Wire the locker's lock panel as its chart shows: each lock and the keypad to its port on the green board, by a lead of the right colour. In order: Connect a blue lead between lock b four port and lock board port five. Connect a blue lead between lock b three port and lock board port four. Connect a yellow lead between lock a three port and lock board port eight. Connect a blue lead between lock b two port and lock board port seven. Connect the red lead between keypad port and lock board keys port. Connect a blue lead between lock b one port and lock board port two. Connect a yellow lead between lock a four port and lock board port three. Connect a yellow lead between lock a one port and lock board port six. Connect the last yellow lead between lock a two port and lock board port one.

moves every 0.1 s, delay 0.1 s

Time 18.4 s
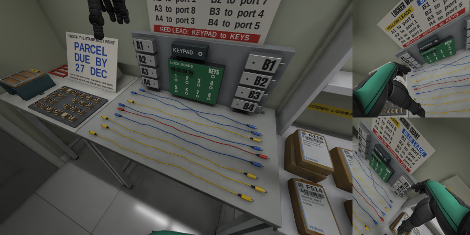C546 R563509312500600501512499599096t515488623i521606624m504606625r487607622l472604602e611521255 L464522333500600499487499401096t515512623i521394624m504394625r487393622l472396602e401531291 E507536

hold
R500497499 L500497499
R500490498e499491498 L500490498e500491497
R499482498501500500500e499483495 L500481498501500500500e500482495
R499474497e498476494 L500473497e502477495
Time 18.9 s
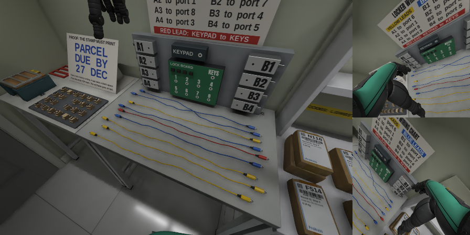C546 R563509312500600500512500599096t515488623i521606624m504606625r487607622l472604602e611521256 L464521333500600499487499401096t515512623i521394624m504394625r487393622l472396602e402531292 E507536

R500474497e497477497 L499475497e505481498
R500475499e496477497 L500476500e505480497
R500479501e498478495 L500480501e503481496
R500481501e499478494 L500480501e503482496
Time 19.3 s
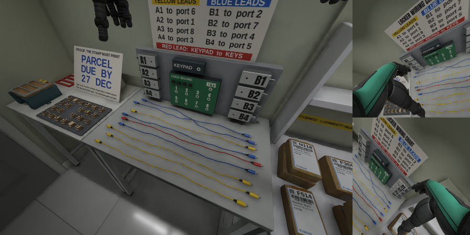C543 R564508316500600501512499599096t515488623i521606624m504606625r487607622l472604602e610522259 L465521337500600500487500401096t515512623i521394624m504394625r487393622l472396602e404533295 E507536

R500479500e499477495 L500478500e503481496
R500477500e499476495 L500477500e503479496
R500477500e499475495 L500478500e503479496
R500478501e499475495 L500478501e503479496
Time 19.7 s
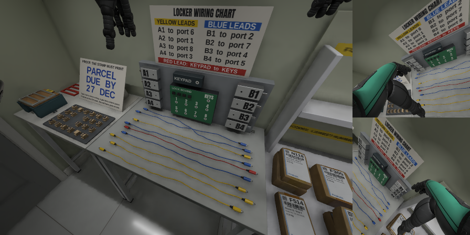C541 R564510321500600501513499599096t515488623i521606624m504606625r487607622l472604602e610524261 L465523342500600500487500401096t515512623i521394624m504394625r487393622l472396602e406536298 E507536

R500480502e499476495 L500480502e502479496
R500486502499500500500e501480494 L500486502499500500500e500483496
R501494502
hold
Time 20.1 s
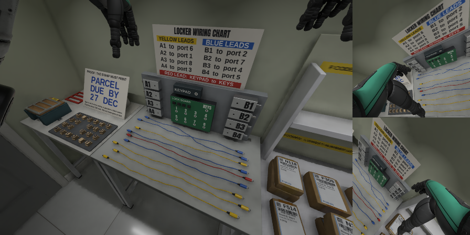C539 R565514325500600501513499599096t515488623i521606624m504606625r487607622l472604602e610525262 L466526346500600499487499401096t515512623i521394624m504394625r487393622l472396602e407538300 E507536

hold
hold
hold
hold
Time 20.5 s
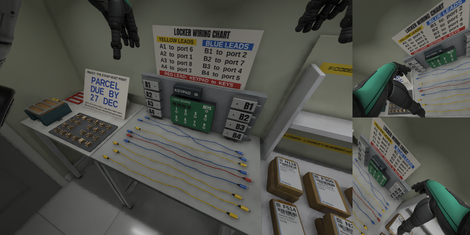C539 R565514325500600500513500599096t515488623i521606624m504606625r487607622l472604602e610524261 L466526346500600499487499401096t515512623i521394624m504394625r487393622l472396602e407537299 E507536

hold
Li499500500m500513500r500505501
Li496500500m500539491r500528499l501515506
Li495500500m501557468r501560478l505546502
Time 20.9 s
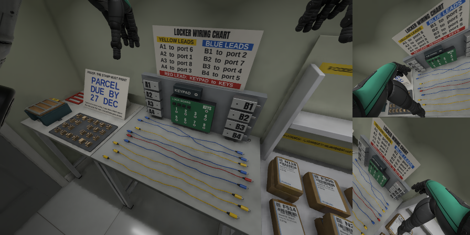C539 R565514325500600501513499599096t515488623i521606624m504606625r487607622l472604602e610524262 L466526346500600499487499401096t515512623i521394624m504401625r487396622l472396602e407537300 E507536

Li495500500m502547454r502559452l507563478
L500499500m502523460r504535447l506548454
Ll503520458
Lm501501492r500500488l501501479
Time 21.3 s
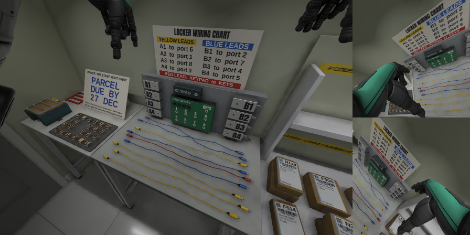C539 R565514325500600501513499599096t515488623i521606624m504606625r487607622l472604602e610524262 L466526346500600499487499401072t515512623i515395624m506456578r490460573l479463573e407537300 E507536

Lr500500497l500499493
Lm500500499l500499497
L500501500l501500498
L498505502l501500499
L494513506500498500500
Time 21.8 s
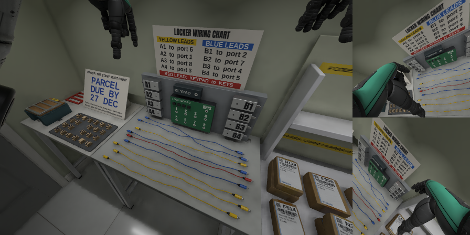C539 R565514325500600501513499599096t515488623i521606624m504606625r487607622l472604602e610524262 L466526346500600499487499401072t515512623i515395624m506456574r490460566l478461560e407537299 E507536

L489523511500497500500
L484533514500496501500e488522492
L480541515501496502500e486528489
L476548515501496503500e482530484
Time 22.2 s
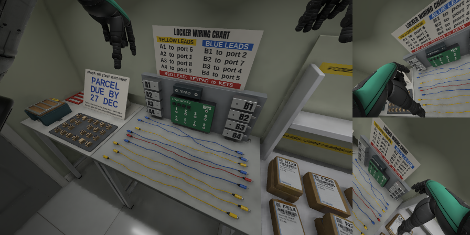C539 R565514325500600501513499599096t515488623i521606624m504606625r487607622l472604602e610524262 L463533349500600499490499401072t515512623i515395624m506456574r490460566l479461560e403543298 E507536

L473556513501495505500e478530479
L470559509501495506500e477530475
L468562505501496508500e476528471
L467562500502498509500e476524468
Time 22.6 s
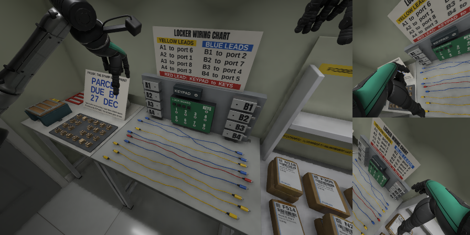C539 R565514325500600501513499599096t515488623i521606624m504606625r487607622l472604602e610524262 L453554355494600500496500400072t515512623i515395624m506456574r490460566l479461560e396555290 E507536

L467560495502499511500e477520466
L468556490501501512500e479515466
L471551487500502512500e480508467
L475546484500504512500e482504469
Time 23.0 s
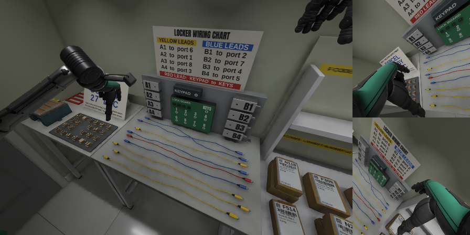C539 R565514325500600501513499599096t515488623i521606624m504606625r487607622l472604602e610524262 L439579355481598502499502400072t515512623i515395624m506456574r490460566l479461560e386564276 E507536

L480539483500505511500e485501473
L484532483500505510500e487498477
L487526485500505508500e490496481
L491520488500504507500e492496486
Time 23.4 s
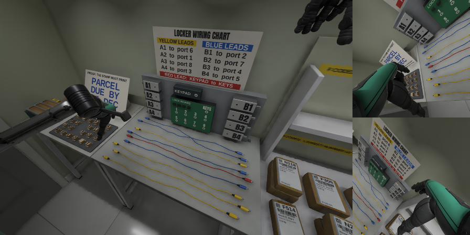C539 R565514325500600501513499599096t515488623i521606624m504606625r487607622l472604602e610524262 L428598348465593504492501400072t515512623i515395624m506456574r490460566l479461560e380565265 E507536

L494513491499503505500e495497491
L497507494499502503500e497499495
R500500500
hold
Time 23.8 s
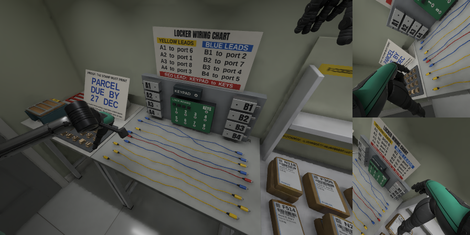C539 R565514325500600501513499599096t515488623i521606624m504606625r487607622l472604602e610524262 L425604344458591505487500401072t515512623i515395624m506456574r490460566l479461560e377563261 E507536

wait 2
L500500500
Rm500499500
Ri498500500m500485500r500492501l500499501
Ri496500500m500453485r500462496l502480507
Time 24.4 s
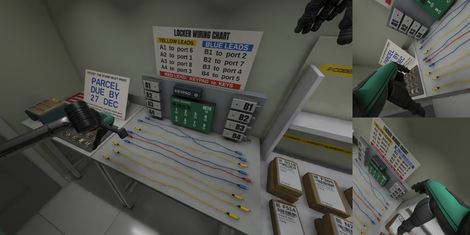C539 R565514325500600501513499599096t515488623i521606624m504606625r487607622l472604602e610524262 L425604344458591505487500401072t515512623i515395624m506456574r490460566l479461560e377563261 E507536

Ri495500500m501445465r502437471l505448498
Rm502458453r502446450l507437471
Ri498500500m502482464r502473451l505458452
Rr501495472
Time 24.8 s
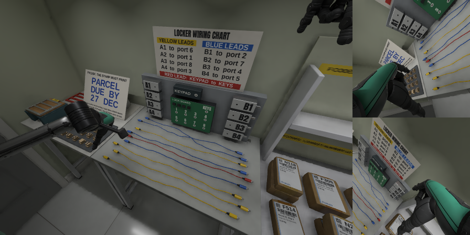C539 R565514325500600501513499599074t515488623i516605624m505549593r489545595l477553600e610524262 L425604344458591505487500401072t515512623i515395624m506456574r490460566l479461560e377563261 E507536

Rm501498494l500500482
hold
Rr500500499l501500498
R499501500500500501500
R497503500499500503500
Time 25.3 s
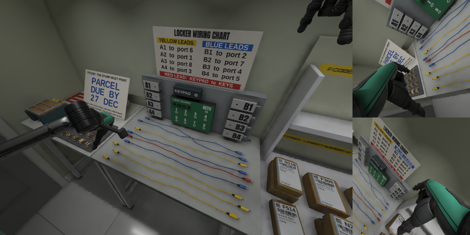C539 R565514325500600501513499599072t515488623i516605624m506543574r490540567l478538561e610524262 L425604344458591505487500401072t515512623i515395624m506456574r490460566l479461560e377563261 E507536

R493508501499500507500
R488513501498499512500
R483518501496500517500e508511492
R479521499494501523500e510513489
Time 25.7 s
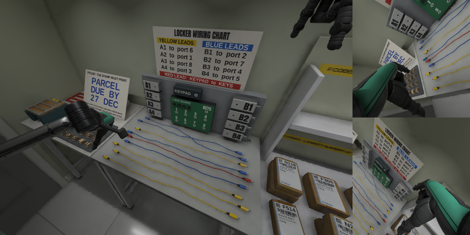C539 R562517325491600499512502599072t515488623i516605624m506543574r490540567l479539560e611527261 L425604344458591505487500401072t515512623i515395624m506456574r490460566l479461560e377563261 E507536

R474522496492502528500e512515487
R470522493488504534500e512520485
R468519490484506539500e513520481
R467514487479509543500e512521480
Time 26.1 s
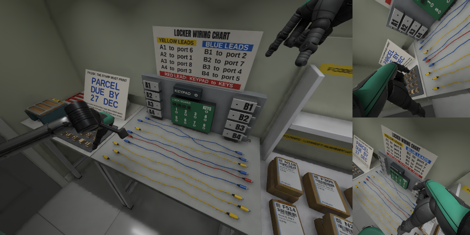C539 R552525324461592491511514598072t515488623i516605624m506543574r490540567l479539560e615532256 L425604344458591505487500401072t515512623i515395624m506456574r490460566l479461560e377563261 E507536

R468507485474513546500e513520475
R472499486468516549500e512518473
R480494490462519552500e512517468
R489488497456522554500e511513465
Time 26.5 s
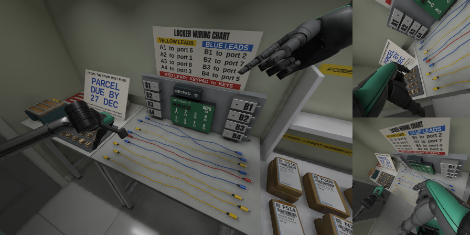C539 R535527318410539478504554584072t515488623i516606624m506543574r490540567l479539560e620540247 L425604344458591505487500401072t515512623i515395624m506456574r490460566l479461560e377563261 E507536

R501488506450524554500
R513492516445525554500
R525500524441526553500
R535513530438528553500
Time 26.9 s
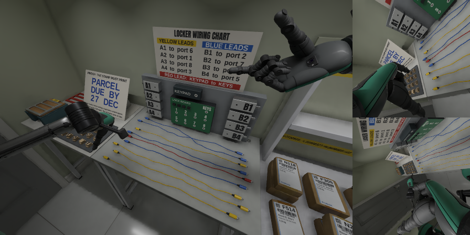C539 R535520321409461511468587538072t515488623i516606624m507543574r490540567l479539560e624545234 L425604344458591505487500401072t515512623i515395624m506456574r490460566l479461560e377563261 E507536

R544529532437529552500
R549546529438531550500
R551561521439532548500
R550572510442533545500
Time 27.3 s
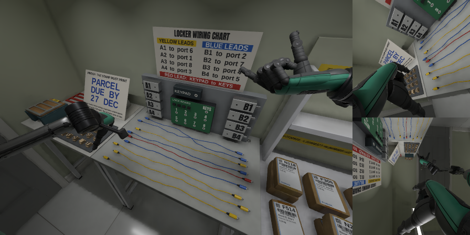C539 R553530336465454582416555495072t515488623i516606624m507543574r490540567l479539560e625542221 L425604344458591505487500401072t515512623i515395624m506456574r490460566l479461560e377563261 E507536

R546579498445533541500
R541581485449534537500
R535579473452534533500
R529572464457533528500
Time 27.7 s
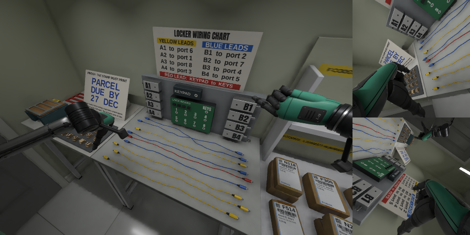C539 R574564337518524595402500519072t515488623i516606624m507543574r490540567l479539560e624535212 L425604344458591505487500401072t515512623i515395624m506456574r490460566l479461560e377563261 E507536

R523564459462530523500e496479491
R517554458467528518500e496481496
R512543460472524514500
R509532465478519510500
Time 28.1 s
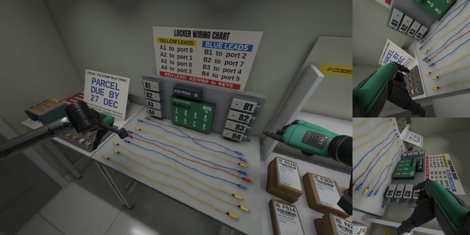C539 R584590322533572561419489558072t515488623i516606624m507543574r490540567l479539560e623527208 L425604344458591505487500401072t515512623i515395624m506456574r490460566l479461560e377563261 E507536

R506522473484514507500
R503514482490510504500
R501507491495505502500
hold
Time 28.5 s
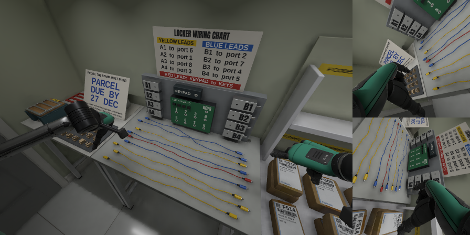C539 R588603307534590528438499579072t515488623i516606624m507543574r490540567l479539560e622523208 L425604344458591505487500401072t515512623i515395624m506456574r490460566l479461560e377563261 E507536

R500500501499500500500
R500499501
hold
hold
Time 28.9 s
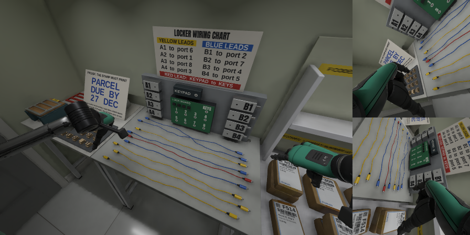C539 R588604306534591525440500580072t515488623i516606624m507543574r490540567l479539560e622523208 L425604344458591505487500401072t515512623i515395624m506456574r490460566l479461560e377563261 E507536

B501503498
B503511492
B508524482
B512537472
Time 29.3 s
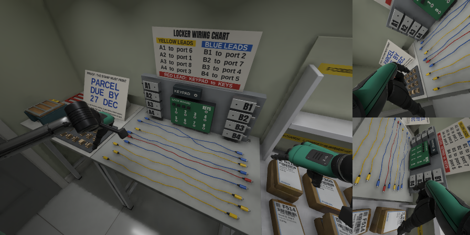C539 R588604306533591525439500580072t515488623i516606624m507543574r490540567l479539560e620523208 L425604344458590506487500401072t515512623i515395624m506456574r490460566l479461560e376563262 E507536

B517549463
B519557458
B521561454
B521561453
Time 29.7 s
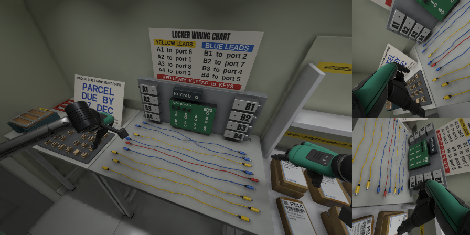C539 R588604306534591526439500580072t515488623i516606624m507543574r490540567l479539560e622523208 L425604344458590506487500401072t515512623i515395624m506456574r490460566l479461560e377563261 E507536

B521559454
B519553460
B515544467
B510533476
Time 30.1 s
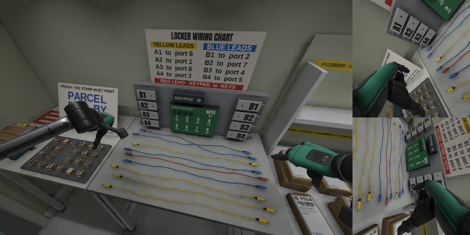C539 R588604306534591525439500580072t515488623i516606624m507543574r490540567l479539560e620523207 L425604344458591505487500401072t515512623i515395624m506456574r490460566l479461560e376563264 E507536

B506519486
hold
hold
hold
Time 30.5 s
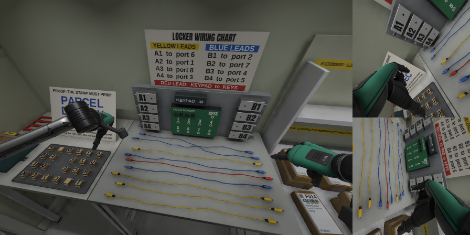C539 R588604306534591525439501580072t515488623i516606624m507543574r490540567l479539560e623523207 L425605344458591505487500401072t515512623i515395624m506456574r490460566l479461560e379563261 E507536

hold
hold
hold
E495500
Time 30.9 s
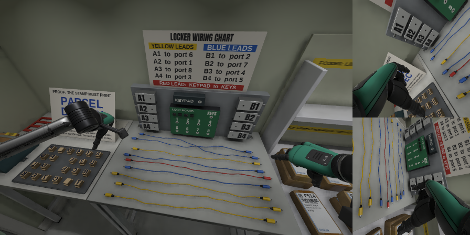C539 R588604306534591525439500580072t515488623i516606624m507543574r490540567l479539560e621523208 L425604344458590505487500401072t515512623i515395624m506456574r490460566l479461560e377563261 E507536

E482499
E469498
E469498
hold
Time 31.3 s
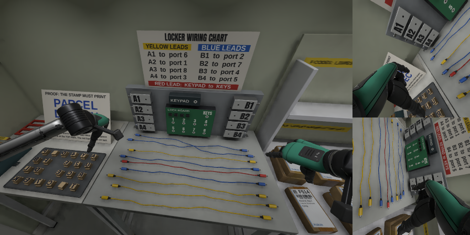C539 R585604309533591526437500578072t515488623i516606624m507543574r490540567l479539560e622523212 L421604341458591504490500400072t515512623i515395624m506456574r490460566l479461560e376563257 E505536

hold
hold
hold
hold
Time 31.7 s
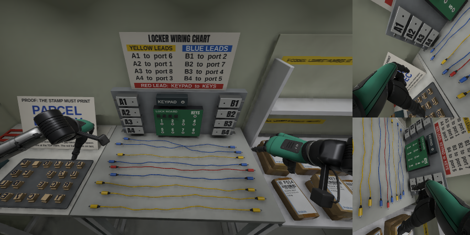C539 R577604317530591529430500571072t515488623i516606624m507543574r490540567l479539560e623523223 L411604334458591500499500400072t515512623i515395624m506456574r490460566l479461560e374564246 E500536

hold
hold
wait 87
R499502504500502499500t500501500i500499500 L501501502500500501500t500499500i500504501
R498505509501504498500t500506502i500494502 L501504505t500494502i500512502
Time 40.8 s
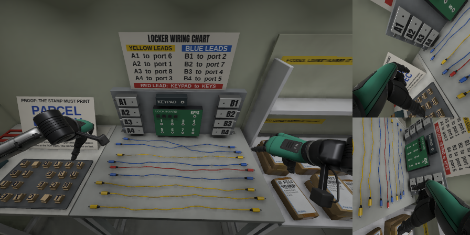C539 R577604317530591529430500571072t515488623i516606624m507543574r490540567l479539560e623523223 L411604334458591500499500400072t515512623i515395624m506456574r490460566l479461560e374564246 E500536

R496511519502508496500t500512501i500489501 L503508509500500503500t500489501i500517501
R495515527503512494500t500515501i500485501 L504511514501500505500t500485501i500514501
R494519534504515492500i500488500 L506515520501500507500i500511500
R494520537505517491500t500510500i500490500 L507519524501500508500t500490500i500512500
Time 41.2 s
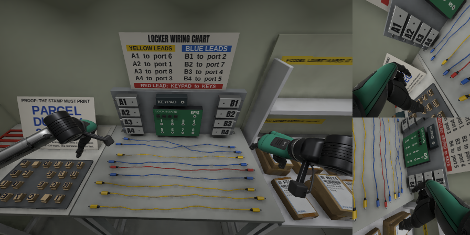C539 R576608324538588528438502578054t515499625i516593626m507543574r490540567l479539560e625537231 L412607337454589500499500400053t515501625i515411625m506456574r490460566l479461560e377568249 E500536

R493521537505517491500t500512500i500488500 L507523528501501509500t500488500i500511500
R492520537505517491500t500513500i500488500 L508526530502501510500t500488500i500512500
R492520537505517491500t500510500i500489500 L509527531502501511500t500490500i500511500
R493520538505518491500t500509500i500488500 L509527532502501511500t500491500i500506500
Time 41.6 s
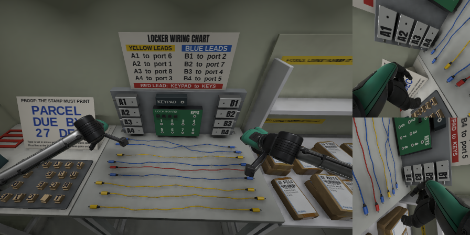C539 R575615336551583523455503589036t515511625i516581626m507543574r490540567l479539560e619565246 L414614346445584501499501400035t515489625i515423626m506456574r490460566l479461560e386578258 E500536

R493522538505517491500t500508500i500493500e459538538 L508528532502501511500t500491500i500505500
R493522538505517491500t500509500i500494500e457530537 L507529530503501511500t500499499i500505499
R494523536505517491500t500503499i500494499r500500499l500500499e455525535 L505531528503501511500t501486497i502518495m500500498r500499498l500499498
R495526533505517491500t501515496i502481495m500500498r500500497l500500498e453521532 L503533526502501510500t500497500i500501500m499500500r500499500l500500499
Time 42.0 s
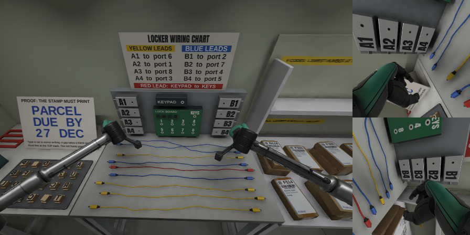C539 R573624353567574512482501598018t515523625i516569626m507543574r490540567l479539560e603581261 L417627361432573504498503400018t515478625i515433626m506456574r490460566l479461560e398585267 E500536

R497529531505516491500t500501500i500499500m499500500r500500499l500501500 L502532523502501508500t500491499i501506499m500500499r500500499l500500499
R498531529505514492500t501511498i501492498m500500499r500501499l500501499 L501528521502500506500t499502501i499490502m500500501r500500501l500500501
R499532524503509494500t499496502i498509503m500500501r500500501l500500501 L501524516501500503500i499494501
R500529521i499506501r500500501 L500518513
